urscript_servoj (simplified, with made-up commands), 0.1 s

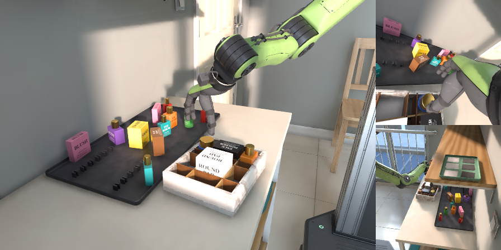R joints 21 42 67 -106 103, 399 -588 895, -5 -4 -100, -58 -81 6, 82, tips 15 -2 124, 24 95 125, 6 95 125, -10 40 66. Torso joints 776. Base. Camera 1020 -351 1189, -83 -37 -41, -40 92 -1
servoj([0.3590, 0.7293, 1.1697, -1.8479, 1.8030])
rq_move(37)
set_thumb([0.015, -0.002, 0.124])
set_index([0.024, 0.095, 0.125])
set_middle([0.006, 0.095, 0.125])
set_ring([-0.010, 0.040, 0.066])
set_torso([0.776])
set_base([0.000, 0.000, 0.0000])

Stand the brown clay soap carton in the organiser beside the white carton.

servoj([0.3600, 0.7296, 1.1640, -1.8433, 1.8017])
rq_move(38)
set_ring([-0.010, 0.040, 0.065])
set_base([0.054, -0.002, -0.0830])
